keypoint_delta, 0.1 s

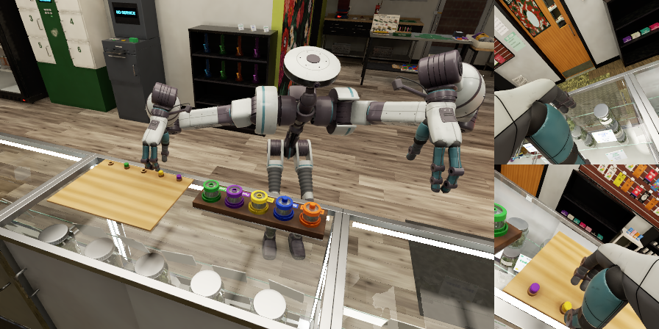R -322 604 947, -1 100 -3, -33 -3 -94, 46, tips 21 25 154, 34 91 155, 9 91 154. L 467 413 635, 0 100 0, -1 0 100, 119, tips 21 14 152, 30 -130 154, 6 -130 154. Base. Camera 678, 1 54 84, 100 -2 0

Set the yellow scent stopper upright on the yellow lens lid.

R490502505499500500499500500t500500500i500499500m500500500 L500500500 B500500500
